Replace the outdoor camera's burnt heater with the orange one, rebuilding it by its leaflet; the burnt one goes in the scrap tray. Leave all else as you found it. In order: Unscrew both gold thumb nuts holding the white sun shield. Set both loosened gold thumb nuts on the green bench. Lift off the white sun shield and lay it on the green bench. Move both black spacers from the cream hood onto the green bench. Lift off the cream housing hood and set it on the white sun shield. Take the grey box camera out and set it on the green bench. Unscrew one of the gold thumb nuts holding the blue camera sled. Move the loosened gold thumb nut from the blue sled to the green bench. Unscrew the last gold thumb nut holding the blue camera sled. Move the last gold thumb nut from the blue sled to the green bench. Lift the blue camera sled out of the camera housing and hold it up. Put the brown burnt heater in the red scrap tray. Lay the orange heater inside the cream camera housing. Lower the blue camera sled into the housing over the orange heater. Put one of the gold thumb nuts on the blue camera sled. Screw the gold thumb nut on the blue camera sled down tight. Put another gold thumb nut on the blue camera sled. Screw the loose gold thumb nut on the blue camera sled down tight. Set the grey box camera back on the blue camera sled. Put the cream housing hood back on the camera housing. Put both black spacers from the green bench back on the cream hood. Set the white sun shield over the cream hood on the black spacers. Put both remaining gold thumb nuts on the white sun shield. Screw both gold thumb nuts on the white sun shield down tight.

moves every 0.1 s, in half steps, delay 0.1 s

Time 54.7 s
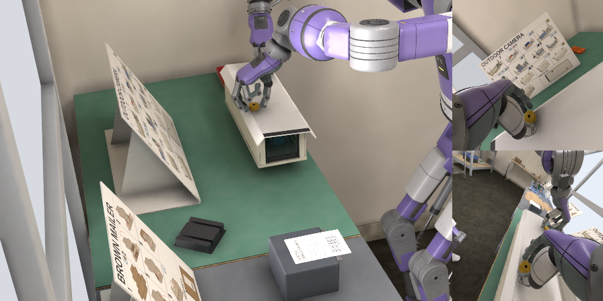C532 R512709684500600501480501402029t516524624i524568625m507569625r490541562e561659766 L501709632501600500600499503030t514476624i524431625m506432625r490459560e563648566

R502500500500592500500r500500503 L500498500502592500500r500501504
R500500498500586500500 L499500498502586500500r500500503
R499500498498582500500r500500501e488498491 L496500499502582500500
R498498500498582501500 L498500500502582500500
R498498501500584502500 L498500500502582500500
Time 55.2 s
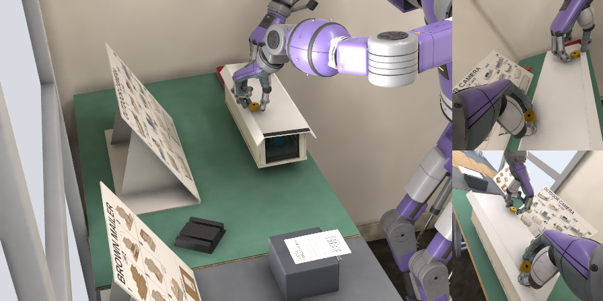C532 R513709683500600500416500445029t516524624i524569625m507569625r490540566e561659766 L501709632500600500572500431029t515476624i524431625m506431625r490460566e567652560

R498500500500586500500 L500502500500584502500e482564524
R498500500500592500500 L500500500500592502500
R498502500500602498500i500501500e421506424 L500502500500604500500
R500502500500584498500t499505500i500496500m500496500 L500500502502584500500t500495500i500504500m500504500
R500500500502546500500 L500500502500548500500
